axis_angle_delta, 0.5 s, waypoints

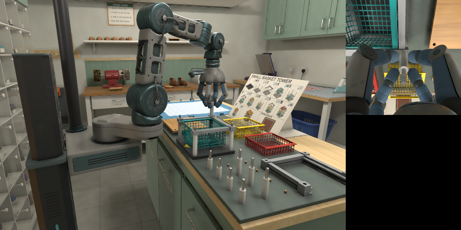R 494 -60 175, 2 0 -100, 80 60 2, 30, tips 0 -25 157, 24 0 157, 0 24 157, -24 0 157. Base. Camera -86 -868 391, 42 87 -26, 90 -43 -1

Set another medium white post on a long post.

position: -0.7 -2.0 5.9; rotation: -0.44 0.90 -0.01 0.1; gripper: 4.1; thumb: 0.0 -0.5 0.0; index: 0.6 0.0 0.0; middle: 0.0 0.5 0.0; ring: -0.6 0.0 0.0
base: 0.0 0.0 0.0
